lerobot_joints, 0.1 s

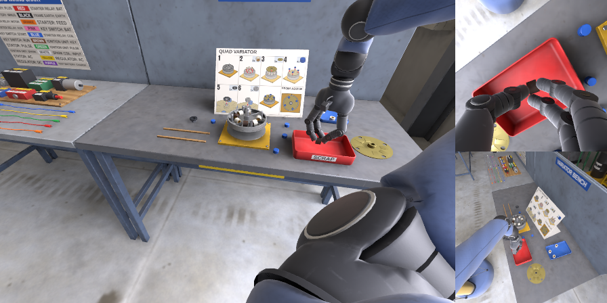R joints 30 133 -44 128 -61 25 109, 320 -706 76, 1 0 -100, 100 -2 1, 3, tips 0 -15 176, 15 18 178, -15 5 176. Torso joints 536. Base. Head -43 39. Camera 113 -66 484, 57 -53 -63, -68 -73 0
{"j1.pos": 29.5, "j2.pos": 133.5, "j3.pos": -43.6, "j4.pos": 127.8, "j5.pos": -61.3, "j6.pos": 24.7, "j7.pos": 108.8, "grip.pos": 2, "thumb_x.pos": 0.0, "thumb_y.pos": -14.5, "thumb_z.pos": 176.3, "index_x.pos": 15.2, "index_y.pos": 17.7, "index_z.pos": 177.9, "middle_x.pos": -15.2, "middle_y.pos": 4.9, "middle_z.pos": 176.5, "t1.pos": 536.4, "forward.pos": 0.0, "left.pos": 0.0, "turn_left.pos": 0.0, "pan.pos": -42.9, "tilt.pos": 38.8}

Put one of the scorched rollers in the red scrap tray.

{"j1.pos": 29.6, "j2.pos": 131.9, "j3.pos": -45.6, "j4.pos": 128.2, "j5.pos": -60.4, "j6.pos": 22.2, "j7.pos": 109.2, "grip.pos": 0, "thumb_x.pos": 0.0, "thumb_y.pos": -8.3, "thumb_z.pos": 174.1, "index_x.pos": 15.2, "index_y.pos": 7.4, "index_z.pos": 174.1, "middle_x.pos": -15.2, "middle_y.pos": 3.5, "middle_z.pos": 175.7, "t1.pos": 536.5, "forward.pos": 0.0, "left.pos": 0.0, "turn_left.pos": 0.0, "pan.pos": -42.8, "tilt.pos": 38.8}
